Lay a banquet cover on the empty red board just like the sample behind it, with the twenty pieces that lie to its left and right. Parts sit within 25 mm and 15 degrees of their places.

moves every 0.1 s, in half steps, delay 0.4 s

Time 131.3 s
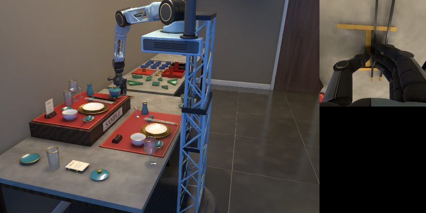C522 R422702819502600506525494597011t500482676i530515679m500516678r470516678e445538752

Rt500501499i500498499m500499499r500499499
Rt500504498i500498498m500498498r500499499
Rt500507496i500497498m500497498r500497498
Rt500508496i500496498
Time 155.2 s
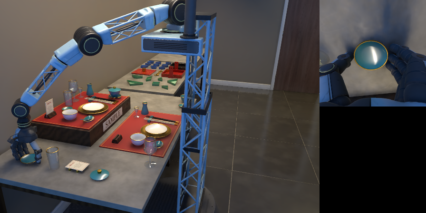C522 R331704575498600500411498546093t500436676i530549678m500552678r470549678e413556599

hold
Rt500509500i500495500m500491500r500495500
Rt500509500m500490500
hold
R500496500
R502480500
R502456500
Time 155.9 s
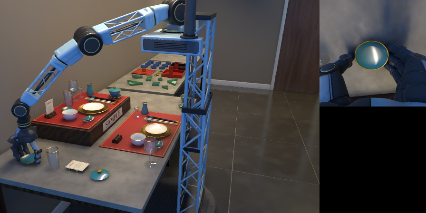C522 R331704575498600500411498546091t500439676i530545678m500553678r470546678e413556599

R505424503e493408471
R508400506e496384466
R515386513e504368464
R525384519
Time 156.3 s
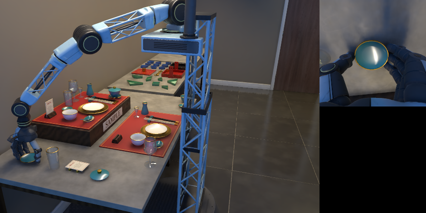C522 R331700574498600500411498546091t500439676i530544678m500553678r470546678e412550598

R536390528
R546400536
R563412548
R578420559
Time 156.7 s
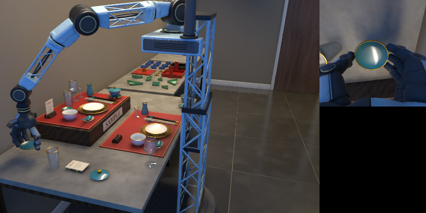C522 R334681576498600500411498546091t500439676i530544678m500553678r470546678e412531592

R595436570e518386522
R606454579
R615476585
R616492587
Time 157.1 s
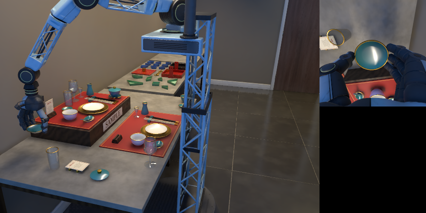C522 R347660586497600500411498546091t500439676i530544678m500553678r470546678e415496593

R616506587
R615516585
R613522586
R613524586
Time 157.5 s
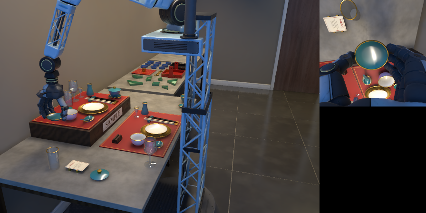C522 R366653601497600500411497546091t500439676i530544678m500553678r470546678e417480600

R613524586
R615524585
R615524585
R615524585e472536632
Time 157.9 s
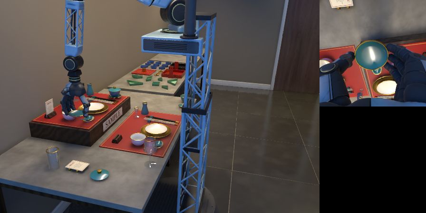C522 R393657621498600501411498546091t500439676i530544678m500553678r470546678e411473622

R613524586e477546635
R613526586e484556627
R615526585500500498500
R615524583
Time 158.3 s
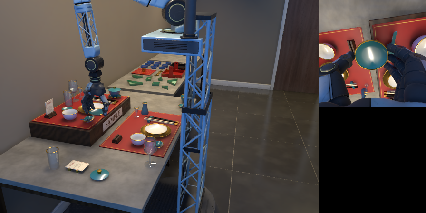C522 R414661636498600501411498546091t500439676i530544678m500553678r470546678e406476640

R615522585
R615524585
R615526585
R615524585
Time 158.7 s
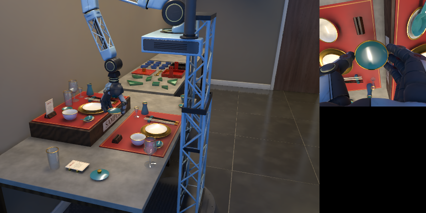C522 R437667654498600500411498546091t500439676i530544678m500553678r470546678e402487667

R615524585
R615524583
R615526583
R615526583
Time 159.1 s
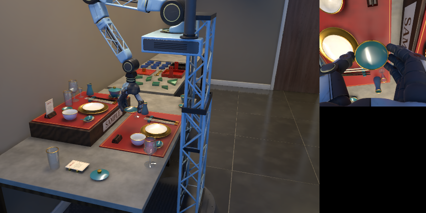C522 R461672672498600500411498546091t500439676i530544678m500553678r470546678e404502693

R613528584
R613532584
R611538584
R610542582
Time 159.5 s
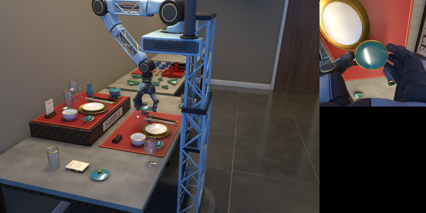C522 R487678691498600500411498546091t500439676i530544678m500553678r470546678e418523725

R603550576
R593558568e581564554
R568558549
R538554528
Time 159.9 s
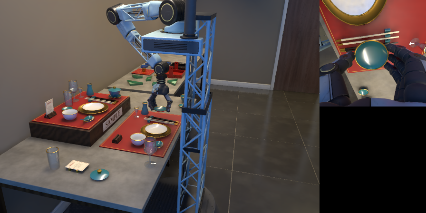C522 R507684707498600500411498546091t500439676i530544678m500553678r470546678e432532742

R513542511
R503530503
R500514500
hold
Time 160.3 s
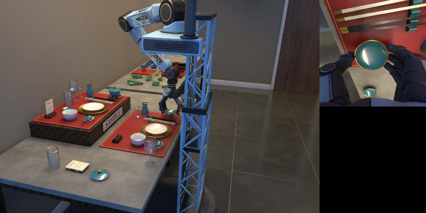C522 R525697719498600500411498546091t500439676i530544678m500553678r470546678e451547755

R500500498
hold
Rt500508500i500499500
R500500500t500504500m500496500r500498500
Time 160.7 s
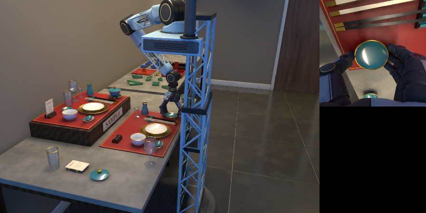C522 R525702720498600500411498546091t500439676i530544678m500553678r470546678e452551755

R500502500t500499500i500501500m500501500r500501500
hold
Rt500499500i500501500m500501500r500501500
Ri500502500m500501500r500501500
Rt500498500i500503500m500502500r500503500
R500488502500498500500t500494500i500507500m500506500r500507500
R501468506500496500500t500492500i500513500m500509500r500513500
R514456532500480500500t500490500i500518500m500511500r500517500
R529456567500456500500t500489500i500518500m500511500r500517500
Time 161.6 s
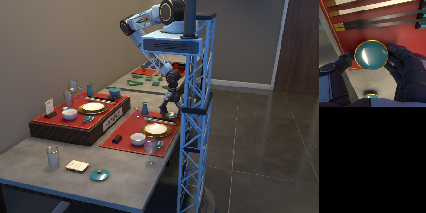C522 R525702720498600500411498546095t500436676i530546678m500555678r470548678e452551755

R540462597500438500500t500489500i500516500m500511500r500515500
R547470618500432500500t500489500i500513500m500511500r500512500e495494497
R551476627500436500500t500490500i500511500m500510500r500510500e507500504
R554482629500446500500i500507499r500507499e520502514
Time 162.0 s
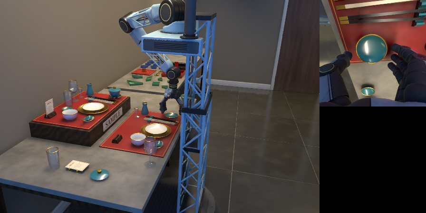C522 R527695724498600500407498537113t500428676i530561679m500565679r470562679e451547755

R554484629502462500500t500498499e534500523
R553486627502476500500t500501500e546496530
R553486627502492500500t500502500e556494534
R553488627502504500500t500502500
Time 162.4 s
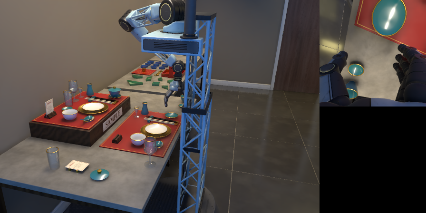C522 R537689748498600499400498491139t500416676i530577679m500578679r470577679e450544755

R553488625502516500500t500502500
R549488618502526500500t500502500
R540490595502526500500
R529492567501518498500
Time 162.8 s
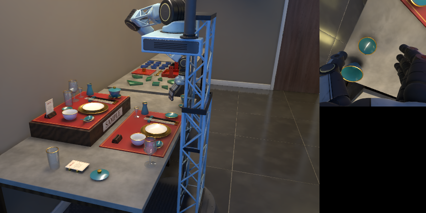C522 R549686778498600499403497478140t500416676i530579678m500580679r470580678e463543763

R515494536501510498500
hold
R500500500
hold
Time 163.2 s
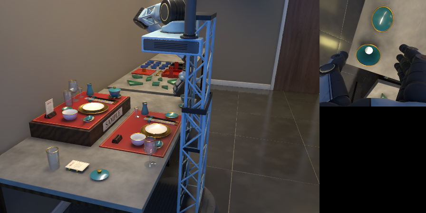C522 R557685798498600499400497493138t500418676i530579678m500580679r470580678e474541769

hold
hold
R502512500t500502499i500497500m500499499r500497500
R504526499t500505499i500493500m500496499r500493500
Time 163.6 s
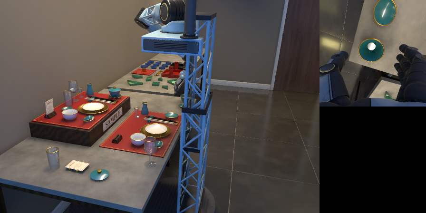C522 R558684801498600500400498495138t500418676i530579678m500580679r470580678e476541769

R504540499t500508500i500491500m500492500r500490500e512534499
R502542501500500502500t500510500i500489500m500490500r500489500e512536497
R501538498t500509500i500489500m500489500r500489500
R500528500t500507500i500489500m500489500r500489500
R500522500t500506500i500489500m500489500r500489500
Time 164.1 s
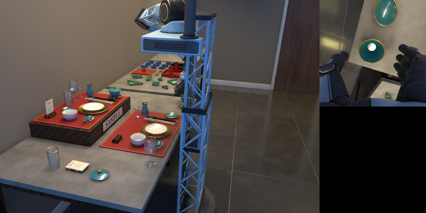C522 R558688800498600500400498496132t500422676i530575678m500577678r470575678e477545769

R500514500t500507500i500489500m500489500r500489500
R500506500t500508500i500488500m500489500r500489500
Rt500509500i500488500m500488500r500488500
Rt500510500i500488500m500488500r500488500
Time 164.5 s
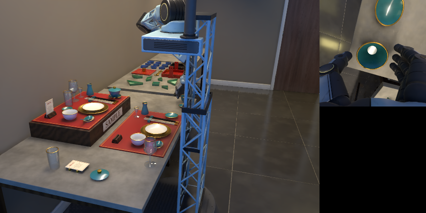C522 R559695800498600499400498496109t500431676i530562678m500564678r470562678e479550769

Rt500510500i500489500m500488500r500488500
Rt500510500i500495500m500501500r500495500
Rt500497500i500495500m500503500r500495500
Rt500502500i500499500m500496500r500499500
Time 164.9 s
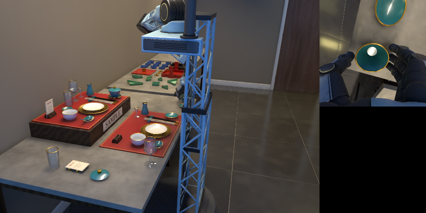C522 R559697800498600500400498496088t500439676i530548678m500550678r470548678e479551769

Rt500505500i500498500m500490499r500498500
R500496500t500513499i500496499r500496499
R500482498
R498466492t500513499i500495499m500490499r500494499
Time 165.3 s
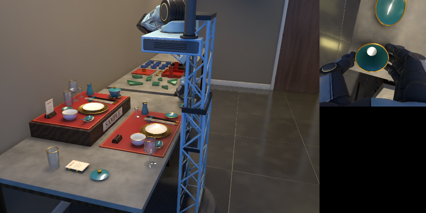C522 R559697800498600500400498496080t500445676i530540678m500549678r470541678e479551769

R487452470i500496500m500488499r500493499
R475448440m500487499
R459454409
R453466390e432466475
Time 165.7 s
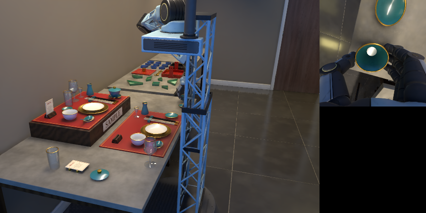C522 R559694800498600500400498496076t500447676i530537677m500547678r470539678e478548769

R448480381e433480471
R450486378e435488468
R450490378e438498466
R450494378e438502464
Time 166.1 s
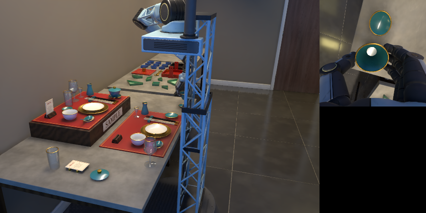C522 R553685786498600500400498495076t500447676i530536678m500546678r470538678e467539766

R448498379e441510461
R450500378e442520456
R450506378
R449512383
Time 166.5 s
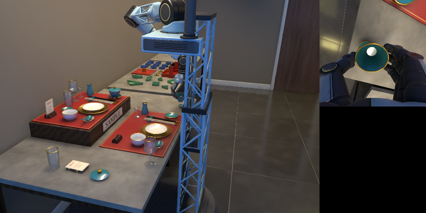C522 R543682761498600501400498495076t500447676i530536678m500546678r470538678e454538758

R454522394
R464532412
R478538442
R489538470
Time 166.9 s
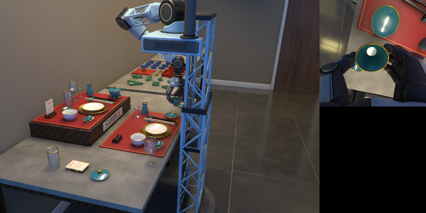C522 R534682739498600500400498495076t500447676i530536678m500546678r470538678e444542751

R493532489
R497522497
R500510500
hold
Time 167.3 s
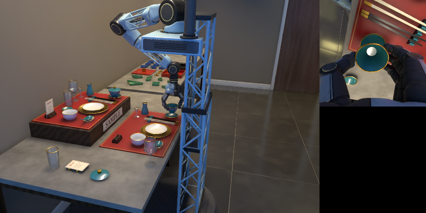C522 R526688721498600500400498495076t500447676i530536678m500546678r470538678e437550743

hold
hold
R500500500t500506500i500498500m500494500r500497500
R500502500t500501500i500499500m500499500r500499500
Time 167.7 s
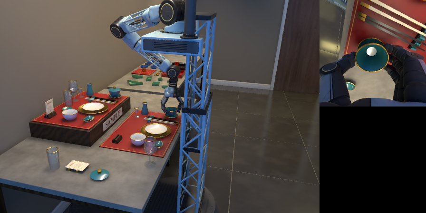C522 R525693719498600500400498495076t500447676i530536678m500546678r470538678e437554742

Rt500499500i500501500m500501500r500501500e497504497
Rt500499500
Rt500499500i500502500m500501500r500501500
Rt500499500m500501500r500501500
Rt500495500i500505500m500505500r500506500
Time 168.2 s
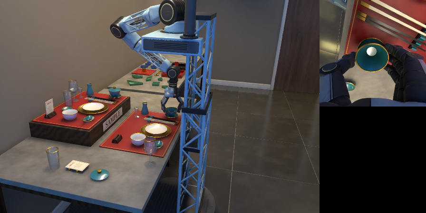C522 R525693719498600500400498495078t500446676i530537678m500548679r470539678e437554741

R500496500t500491500i500512500m500509499r500513500
R500482500t500489500i500518500m500510499r500517500
R500464502t500489500i500520500m500511499r500517500
R505440511t500489500i500517500m500511500r500514500
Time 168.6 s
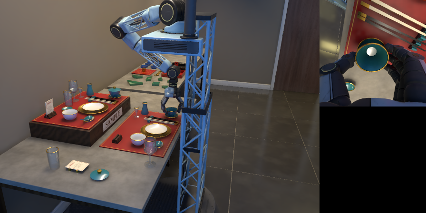C522 R525693719498600500400498495082t500444676i530539678m500550679r470541678e437554741

R512424526t500488500i500514500m500511500r500513500
R527434553t500489500i500511500m500509500r500510500e518438531
R540456579t500494500e534452539
R549488599t500499500
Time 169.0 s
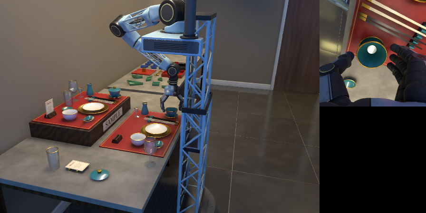C522 R526686720498600500400498495107t500432676i530560678m500562678r470561678e436549742

R552514611t500502500
R554532614t500502500
R554538610t500502500e563518540
R550538603
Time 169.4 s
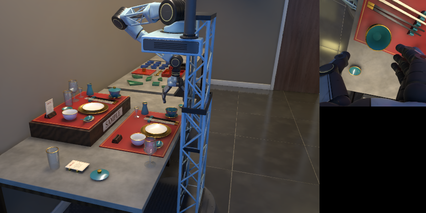C522 R533677735498600500400498495123t500424676i530571678m500571678r470570678e443538750

R543536594
R534528572
R524518548
R510506522
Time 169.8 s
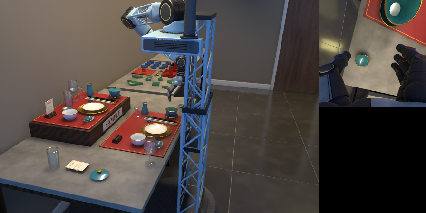C522 R543684758497600499400497495121t500426676i530571678m500571678r470570678e456540760

R501502506
hold
hold
R505512503t500502500i500499500m500498500r500499500
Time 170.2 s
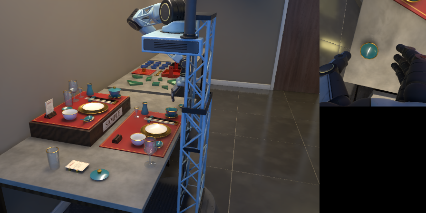C522 R549688769497600499400497495121t500427676i530571678m500571678r470570678e463543764

R510528506t500505500i500495500m500494500r500495500
R512546507t500508500i500492500m500491500r500492500
R510554506t500511500i500489500m500489500r500489500
R505548505502502500500t500509500i500489500m500489500r500489500e511542495
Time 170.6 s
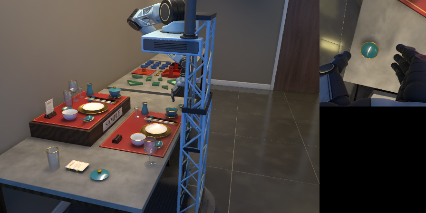C522 R549689769498600500400498495121t500427676i530571678m500571678r470570678e463543763

R502536501t500507500i500490500m500495500r500495500
R500524500t500506500i500495500m500495500r500495500
R500516500t500506500i500497500r500496500
R500508500t500498500m500497500r500497500
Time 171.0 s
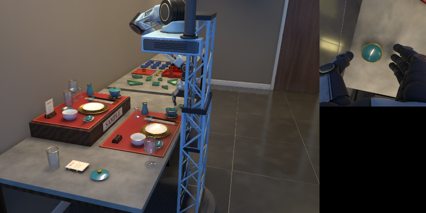C522 R551699771498600500400498496099t500436676i530560678m500559678r470559678e468551764

Rt500497500r500499500
Rt500501500i500499500r500499500
Rt500501500
Rt500505500i500498500m500498500r500498500
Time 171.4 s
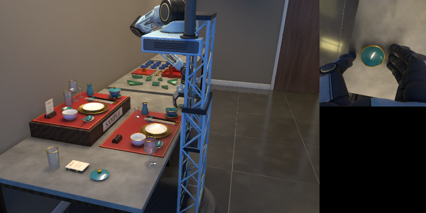C522 R551703771498600500400498496090t500441676i530555678m500555678r470555678e468554763

R500502500t500503500i500499500m500499500r500499500
R500506500t500502500m500499500
Rt500505500i500498500m500498500r500497500
Rt500500499i500500499m500500501r500500499
Rt500502500i500501500m500501500r500501500
Ri500501500m500501500
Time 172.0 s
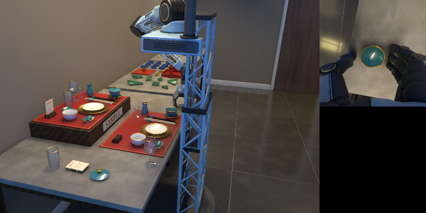C522 R551704771498600500400498496088t500442676i530553678m500553678r470553678e468555763

Rt500502500i500498500m500498499r500498500
R500498498t500506500i500494500m500495500r500493500
R500494498t500509500i500490500m500492500r500490500
Rt500511500i500489500m500490500r500489500
Rt500512500i500488500m500488500r500488500
Rt500512500i500488500m500488500r500488500
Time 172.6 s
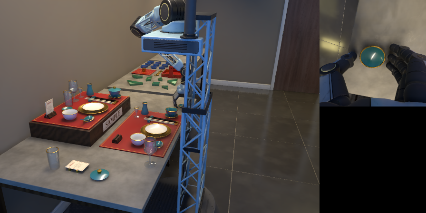C522 R551704771498600500400498496086t500443676i530552678m500552678r470552678e468555763

Rt500501500i500501500m500499500r500501500
Rt500502500i500503500m500498500r500503500
Rt500504499i500503500m500496499r500503500
hold
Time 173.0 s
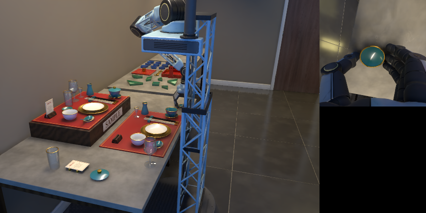C522 R551703771498600500400498496067t500454676i530540678m500544678r470539678e468554763

Rt500506499i500498500m500494499r500498500
Rm500493499
hold
Rt500506499i500498499r500498499
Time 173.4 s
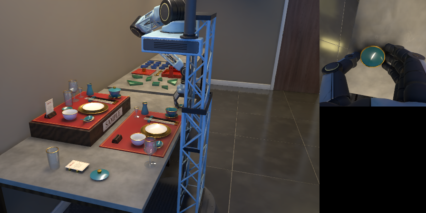C522 R551703771498600500400498496067t500455676i530539678m500545678r470539678e468554763

hold
R500496500
R500480500
R498460499
R488434486500502500500
R476416467500504500500
R455416443500508500500e442430483
R438430420498514500500e431438471
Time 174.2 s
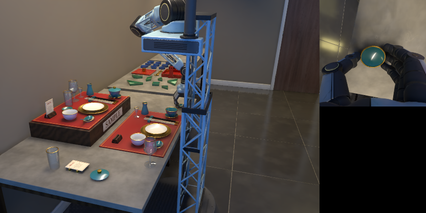C522 R551702771498600500400498496066t500455676i530537677m500545678r470536677e468553763

R423450403498516500500
R417466397498518500500
R418480392498518500500
R418490392498518500500e432488447
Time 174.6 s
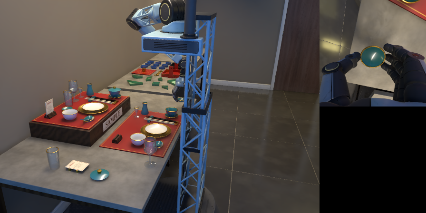C522 R544685762498600501400498501066t500455676i530537677m500545678r470536677e456538760

R417498395498516500500
R416502393498516500500
R416506393499518502500
R416508393499518502500
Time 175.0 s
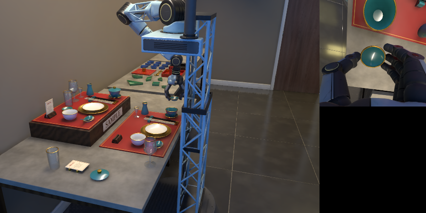C522 R528678741498600501401498514066t500455676i530537677m500545678r470536677e441531750

R417510395500516502500
R417508395500516500500e433498418
R416508393498518500500e436494415
R416510393498518500500e442492413
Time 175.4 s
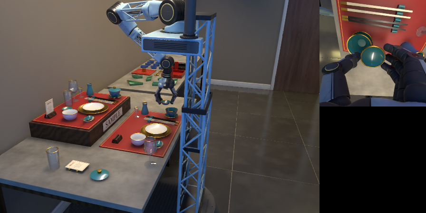C522 R511679719498600501403498526066t500455676i530537677m500545678r470536677e428531737

R417512395499518502500
R417514395499516502500
R417516395499516502500
R417520395498516500500
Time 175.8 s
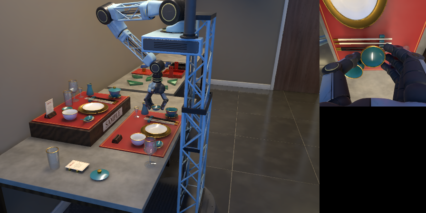C522 R494680696499600501408498538066t500455676i530537677m500545678r470536677e414530719

R417524397498518500500
R420532400498516500500
R431542410498514500500
R442548423500512500500
